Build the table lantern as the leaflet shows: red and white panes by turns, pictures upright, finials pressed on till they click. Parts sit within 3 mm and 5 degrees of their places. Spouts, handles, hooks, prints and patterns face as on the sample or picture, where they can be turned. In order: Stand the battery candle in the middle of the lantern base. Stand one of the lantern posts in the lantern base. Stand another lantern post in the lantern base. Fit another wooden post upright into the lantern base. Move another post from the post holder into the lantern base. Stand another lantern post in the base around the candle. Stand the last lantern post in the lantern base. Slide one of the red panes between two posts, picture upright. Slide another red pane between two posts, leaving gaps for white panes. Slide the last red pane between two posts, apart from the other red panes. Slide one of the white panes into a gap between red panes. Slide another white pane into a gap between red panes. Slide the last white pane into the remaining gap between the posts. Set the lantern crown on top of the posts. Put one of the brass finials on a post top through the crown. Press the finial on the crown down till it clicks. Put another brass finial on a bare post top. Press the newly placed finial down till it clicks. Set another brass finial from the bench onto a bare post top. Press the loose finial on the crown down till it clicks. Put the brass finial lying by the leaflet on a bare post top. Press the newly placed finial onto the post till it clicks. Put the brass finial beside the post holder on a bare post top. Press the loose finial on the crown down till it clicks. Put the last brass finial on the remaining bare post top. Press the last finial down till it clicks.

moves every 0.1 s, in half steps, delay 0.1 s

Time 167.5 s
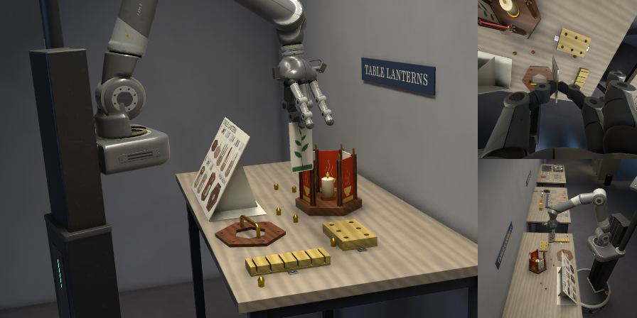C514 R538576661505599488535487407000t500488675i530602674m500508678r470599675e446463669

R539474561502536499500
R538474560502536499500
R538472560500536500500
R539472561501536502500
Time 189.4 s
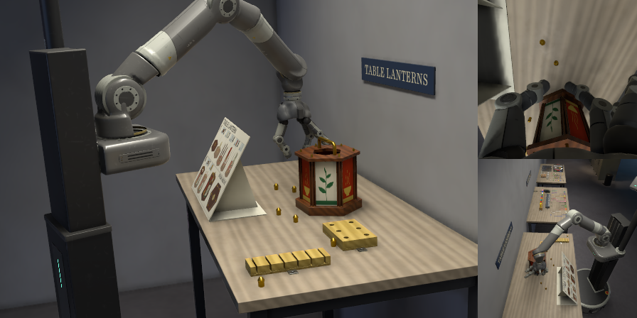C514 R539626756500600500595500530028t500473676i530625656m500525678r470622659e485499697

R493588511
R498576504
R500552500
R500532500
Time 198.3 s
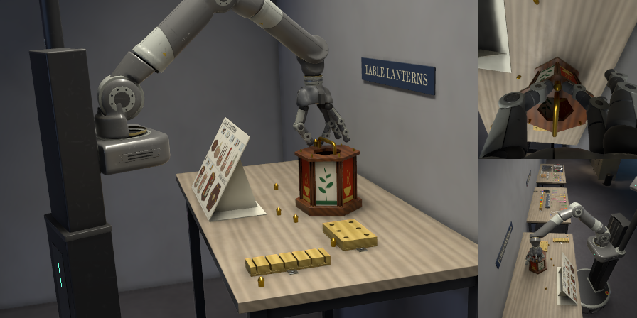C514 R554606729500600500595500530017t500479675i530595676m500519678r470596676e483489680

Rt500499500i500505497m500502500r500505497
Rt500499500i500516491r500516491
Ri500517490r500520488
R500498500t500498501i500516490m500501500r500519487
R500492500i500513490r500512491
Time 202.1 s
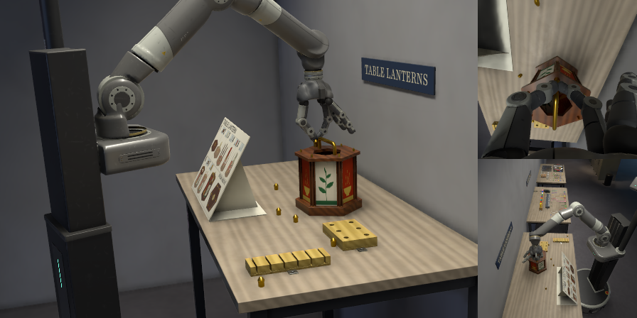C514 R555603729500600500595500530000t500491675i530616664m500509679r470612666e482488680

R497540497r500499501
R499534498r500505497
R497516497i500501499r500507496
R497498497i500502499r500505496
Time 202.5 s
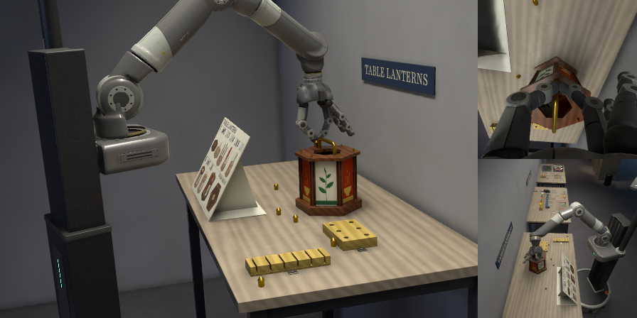C514 R555604729501600500595499530000t500492674i530614666m500510678r470611668e482488680

R499486498
R499480498t500504499i500501499m500491497r500502498
Ri500504497m500491497r500502499
R500494500t500505498i500504497m500489496r500501500
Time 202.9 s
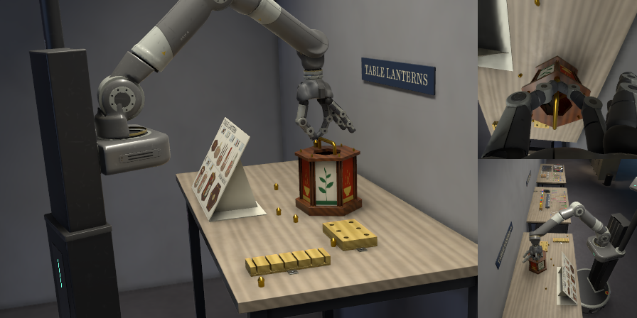C514 R555601729500600500595500530000t500490675i530614666m500509678r470615664e481486680

Rt500506498i500505496m500488495r500499501
Rt500507497i500502498m500487494r500498502
R500498500
R498490501t500500498i500502498m500495496r500502499
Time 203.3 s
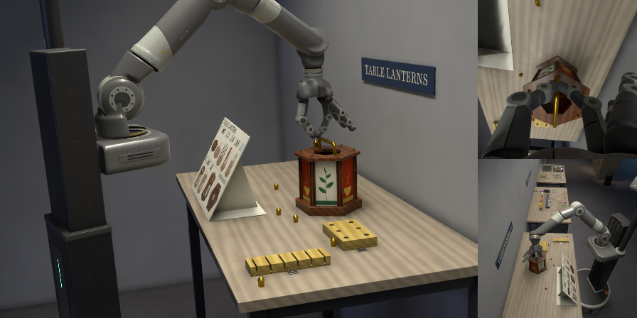C514 R555600729500600500595500530000t500490675i530618663m500508679r470615665e481486680

R495482507t500490500i500505496m500508499r500507494
R484484519t500483501i500506495m500516500r500508493
R472494535m500515501r500505496
R457518555r500505496
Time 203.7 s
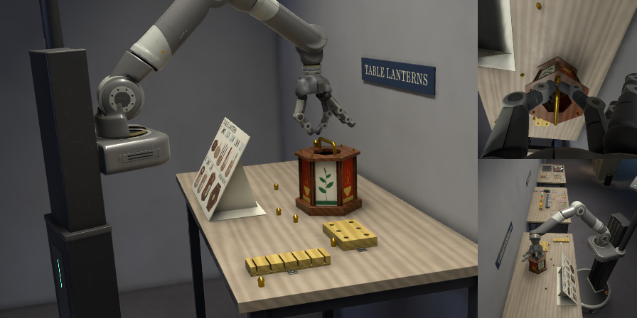C514 R552597732500600500595500530015t500480676i530624658m500518678r470619662e479485681

R448538565r500505496
R445550571r500503497
R445554571i500502498e503518534
R443558569
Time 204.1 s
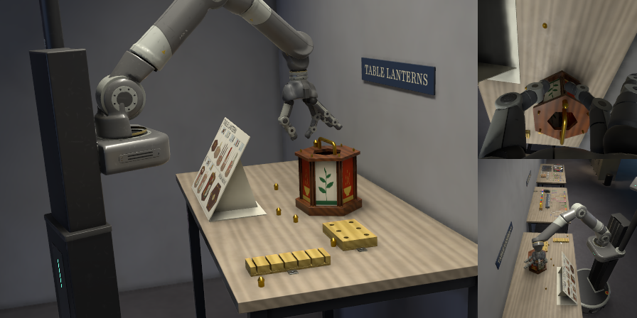C514 R541606746500600499595500530028t500473676i530623658m500525679r470624658e478487690

R445562568
R448568565
R453578559
R462586548
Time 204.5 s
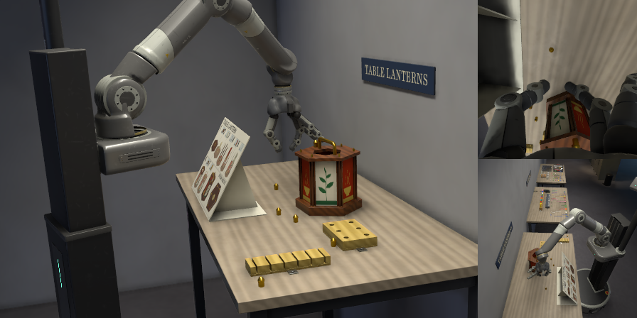C514 R529620761500600499595500530028t500473676i530623659m500525679r470624657e479494700

R469588537
R480582525
R489572515
R495550504
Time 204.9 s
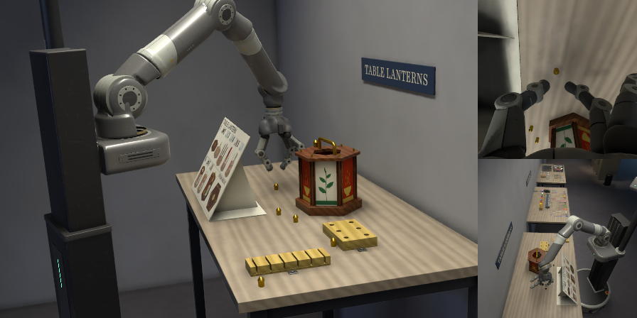C514 R523639768500600499595500530028t500473676i530623659m500525679r470624657e482505709

R499530498
R500512500
hold
hold
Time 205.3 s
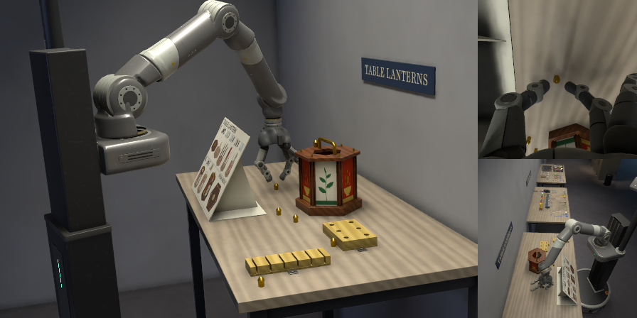C514 R523645769500600499595500530028t500473676i530623659m500525679r470624657e483507710

hold
hold
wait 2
R500514497
R502528496
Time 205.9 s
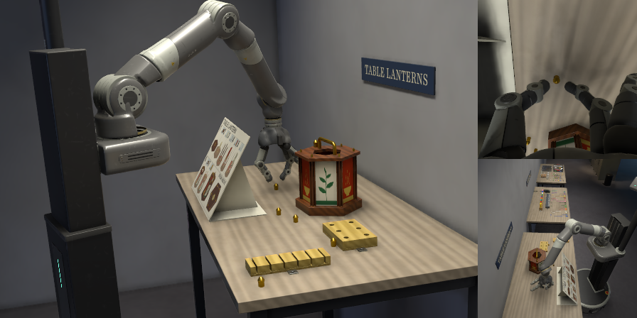C514 R523646768500600500595500530028t500473676i530623659m500525679r470624657e483508710

R502534499
R500528500
R500516500
hold
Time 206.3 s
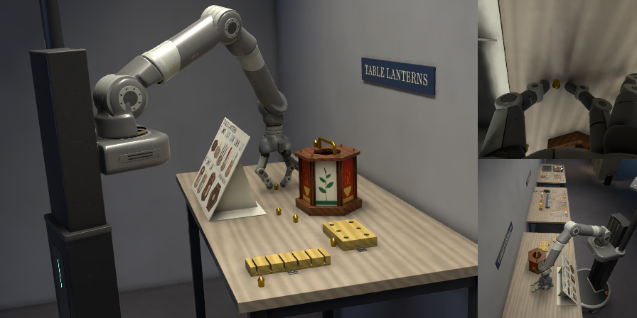C514 R523652768500600499595500530028t500473676i530623659m500525679r470624657e485512712

hold
R499500498
Rt500505500i500502498m500495500
Rt500506500m500494500
Rt500506500m500494500
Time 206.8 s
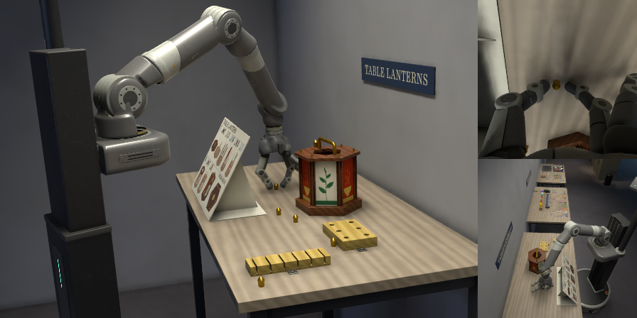C514 R523652768500600500595500530024t500475676i530622659m500522679r470624657e485512712

Rt500506500m500494500
Rt500506500m500494500
Rt500506500m500494500
Rt500503499i500502498m500495498r500499501
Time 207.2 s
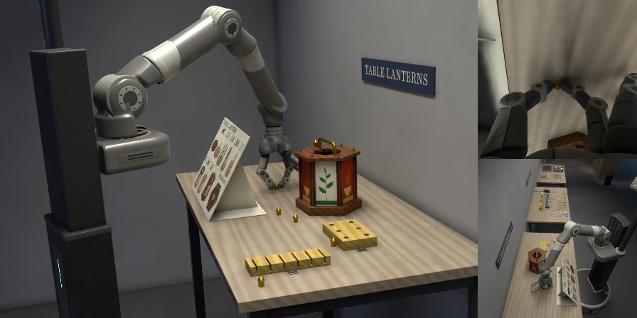C514 R523652768500600500595500530013t500481677i530622660m500517679r470624657e485511712

Rt500506497i500499500m500489495r500495505
Rt500509495i500495504m500484492r500493506
Ri500493505r500493506
R500498500t500511496i500494504m500485494r500492506
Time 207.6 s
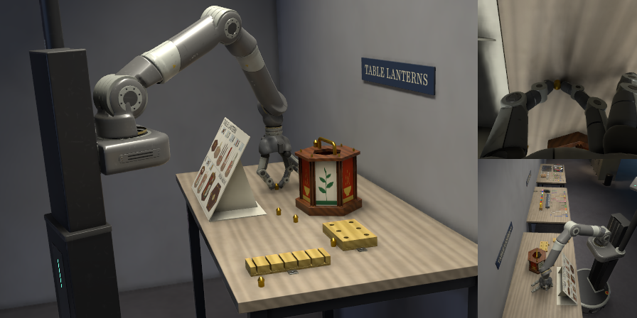C514 R523652768500600499595500530011t500481676i530615665m500515678r470619662e485512712

R500488500i500496503r500492506
R503474500r500492506
R516452500500504500500i500501499r500492505
R531434500500510500500
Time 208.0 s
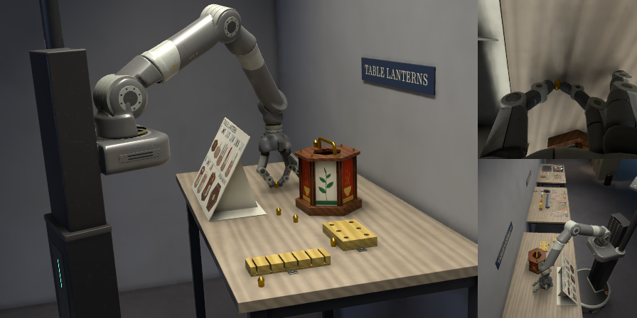C514 R524648768500600500595500530010t500481676i530608670m500515678r470610669e484508710

R558432498500522500500
R583438492500530500500r500494503e516502479
R593442486501534502500
R592440479501536502500r500494503
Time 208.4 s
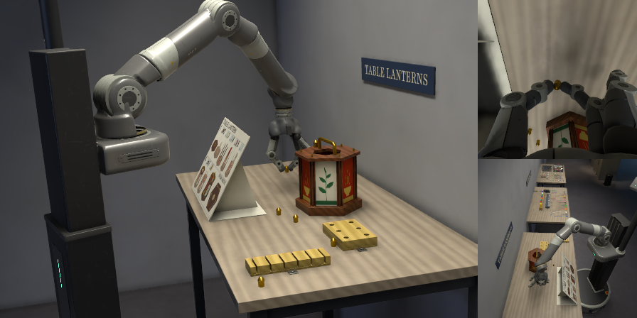C514 R538633767500600500599500512010t500481676i530603673m500515678r470603673e486507706

R584438473500538500500r500495502
R579436464499538498500r500495502
R573436453500538500500
R567436443500538500500
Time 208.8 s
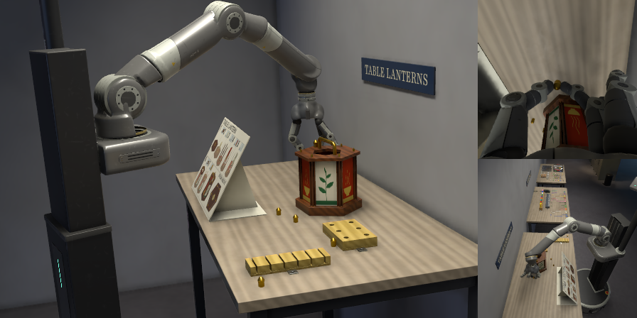C514 R557620760500600500599500483010t500481676i530603673m500515678r470596675e489508702

R556436434500538500500
R548436427500538500500
R542438420499538498500
R535440415499536498500
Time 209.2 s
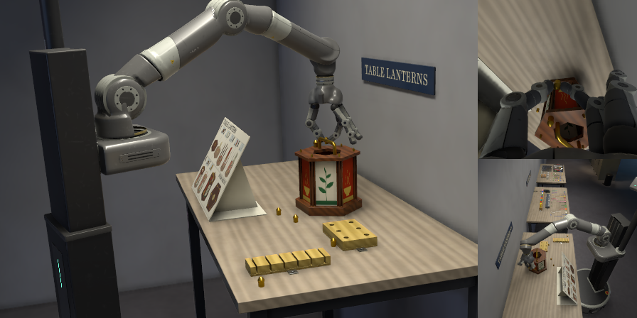C514 R569606745500600500589500455010t500481676i530603673m500515678r470596676e489503695

R524448417500532500500
R516462426500526500500
R510492444498520501500
R507518465498512501500
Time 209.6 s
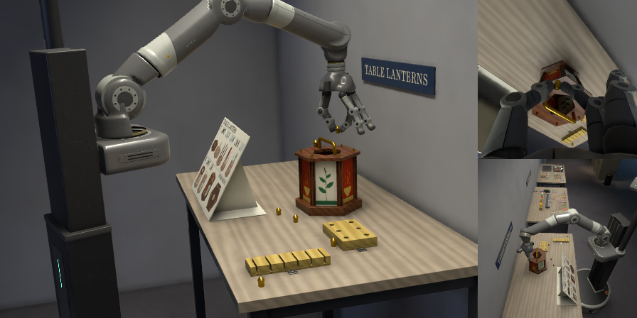C514 R574596728501600500577500436010t500481676i530603673m500515678r470596676e488497688

R503530482500506500500
R500526494
R500514500
hold
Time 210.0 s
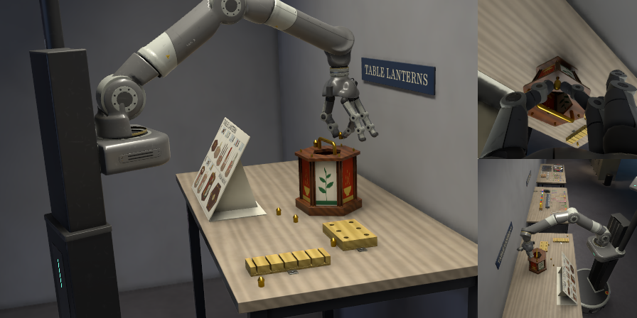C514 R574601725500600500574500433010t500481676i530603673m500515678r470596676e489498688

hold
R499500498
hold
hold
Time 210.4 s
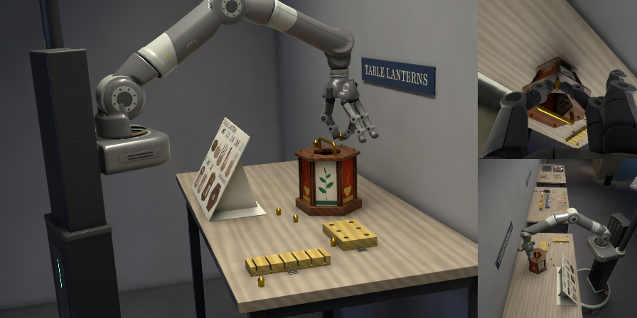C514 R574602725500600500574500433010t500481676i530603673m500515678r470596676e489498688

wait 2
R500506500
R500512500
R500516500
R500514500
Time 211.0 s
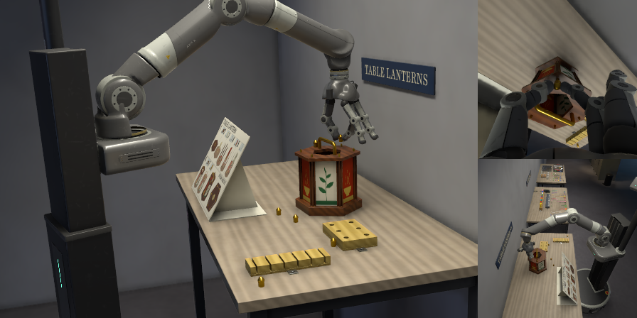C514 R574603725500600500574500433010t500481676i530603673m500515678r470596676e490499688

R500512500
R500510500t500512495i500505497m500486495r500499501
R500506500
hold
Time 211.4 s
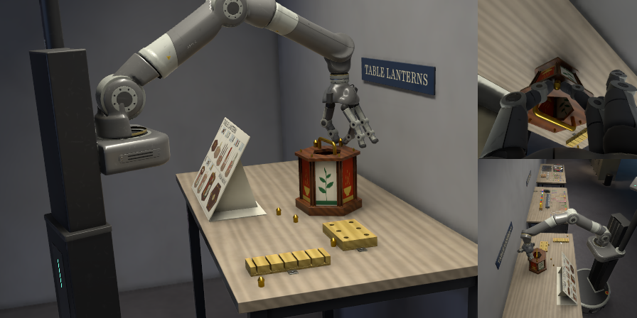C514 R574606725500600500574500433010t500481676i530605673m500515678r470595676e490500688

hold
Rt500509497m500489496
R500500500t500503499i500499500m500496499
Rt500499500i500499501m500501500
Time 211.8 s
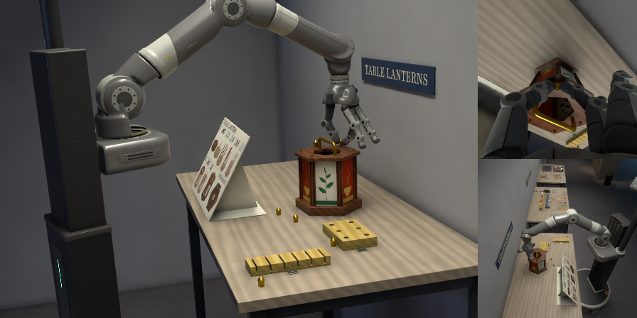C514 R574606725500600500574500433011t500481676i530608671m500516678r470595677e490500688

Rt500498500m500502500
Rt500497500m500503500
Rt500496500m500503500
hold
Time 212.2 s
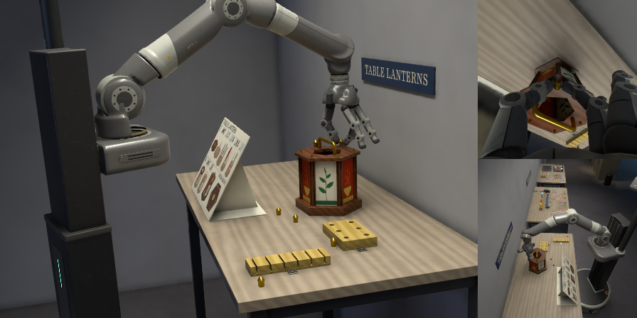C514 R574606725500600500574500433016t500479676i530607671m500519679r470595677e490500688

Ri500508494m500502500r500514493
Ri500510493r500520488
Ri500510492r500520487
R500498500i500510492r500516488
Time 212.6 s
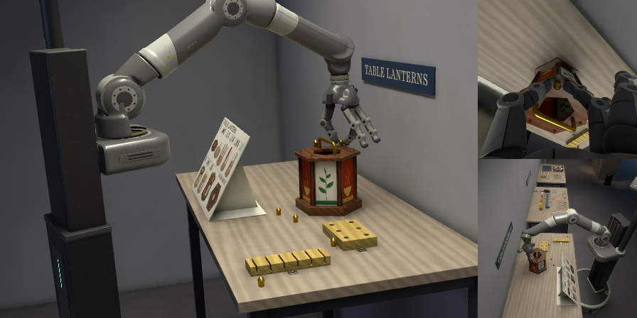C514 R574606725500600500574500433021t500476676i530615666m500521679r470610669e490500688

R500490500i500505496r500511491
R500482500
R500478497i500505496r500504497
R500480497i500504496
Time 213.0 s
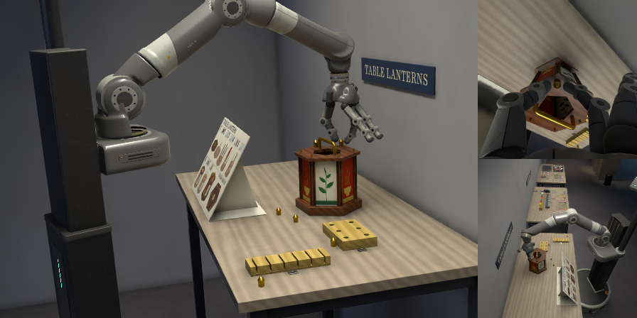C514 R574603725500600500574500433021t500476676i530621661m500521679r470623658e489499688

R502488499
Ri500504496
Ri500503497
hold
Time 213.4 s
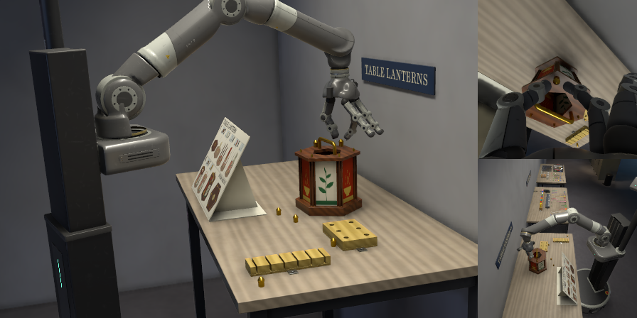C514 R575601724500600500574500433021t500476676i530620661m500521679r470625657e489498688

Rt500505500i500504496m500495500
Rt500506500m500494500
Rt500506500m500494500
Rt500506500m500494500
Rt500506500m500494500
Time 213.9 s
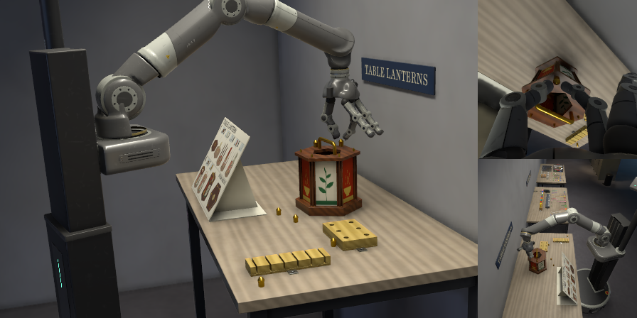C514 R575601724500600500574500433010t500482676i530620662m500515679r470625657e489498688

Rt500506500m500494500
Rt500506499m500494499
R500498500t500502500m500497499
R500500500t500507497i500503497m500489495r500498501
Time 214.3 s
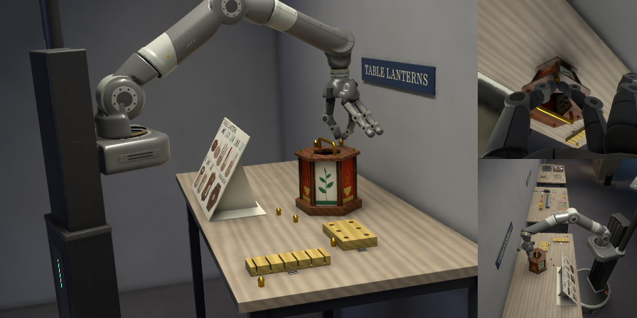C514 R575601724500600500574500433000t500488676i530620662m500509679r470625657e489498688

R500508500t500514494i500500499m500478489r500495504e506504495
R500520500t500516492i500495504m500475487r500493506
R499530498t500510496i500490507m500484493r500492506
R496538498t500503499m500494498r500492506
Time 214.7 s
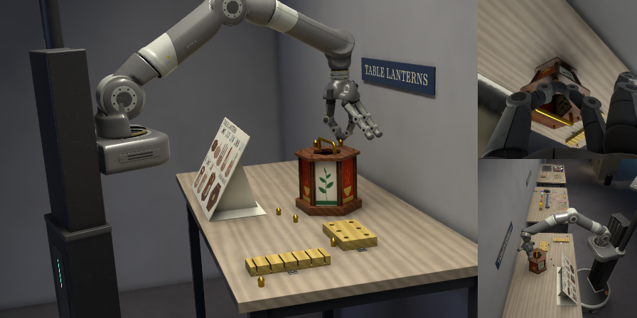C514 R575603724501600501574500433000t500491674i530611668m500505677r470618663e490499687

R497542500t500502499i500501499m500495498r500492506
R497538500i500510493r500494504
R496518498t500501500i500513491r500499501
R496500498i500511492r500503498
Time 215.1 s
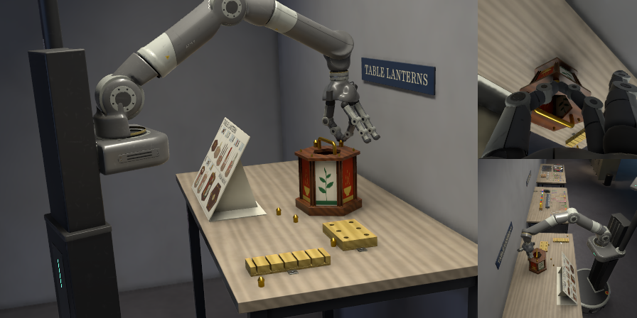C514 R575603724501600501574500433000t500492674i530611668m500508678r470610668e490499687

R499488498i500508494r500505496
R500482500
R500484500t500503499r500503498
Rt500504499m500490496r500501499
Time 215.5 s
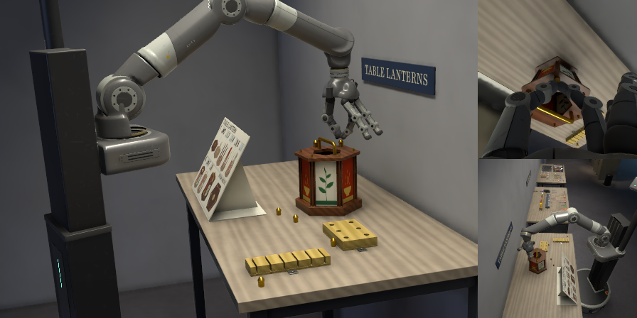C514 R574600724500600500574500433000t500490675i530619662m500509678r470615665e489498687

Rt500505498m500489495r500499501
Rt500506498i500499500m500488495r500498501
R500498500
R500488500t500501499i500501499m500494497r500502499
R499476498t500491500i500505496m500507499r500508494
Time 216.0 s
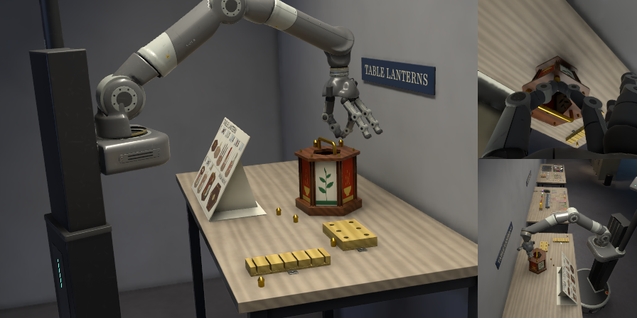C514 R574600724500600500574500433000t500490675i530617663m500508678r470613666e489497687

R496454498500502500500t500484501i500506495m500516500r500510492
R490438495500504500500t500485501i500505496
R478448490502510499500
R464470483502516499500
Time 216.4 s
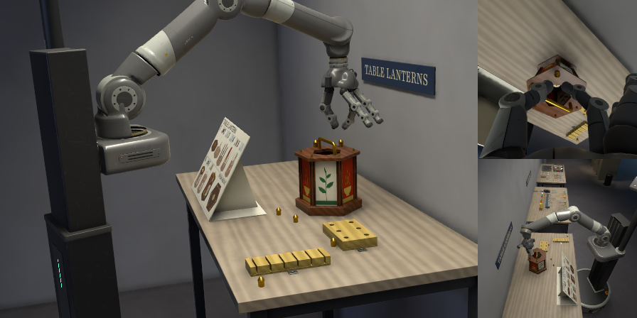C514 R573589723501600501572500431022t500476676i530624657m500522678r470623658e484491685

R450496475503522497500
R437514467505528496500
R430524458503532495500
R429528450503534495500
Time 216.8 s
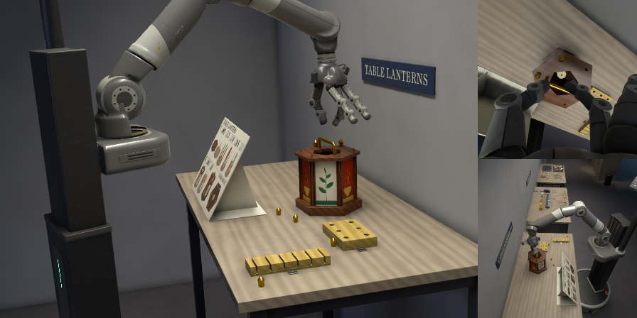C514 R561590717504600503558500419027t500473676i530625657m500524678r470624657e473479681

R430530446503536495500
R435528442503536495500
R438528437502538493500
R444528435502536493500
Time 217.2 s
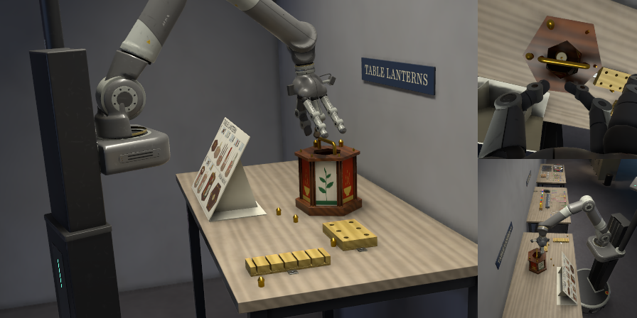C514 R546596705510599504533500406027t500473676i530625657m500524678r470624657e461470677

R450528429500536494500e465478477
R456528427500536494500
R463524435500530494500
R473522447499524496500
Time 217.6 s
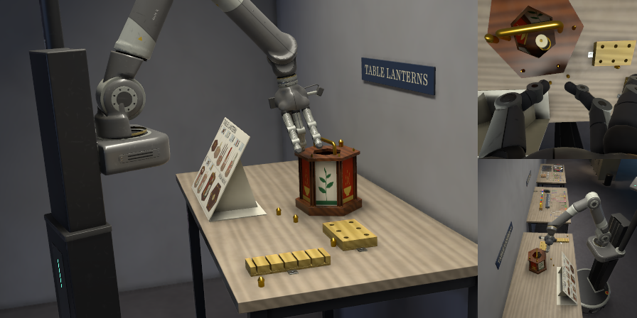C514 R536602689516599501506500400027t500473676i530625657m500524678r470624657e454466672

R483532459499518496500
R490550469499512498500
R492574478499508498500
R493594485499506498500
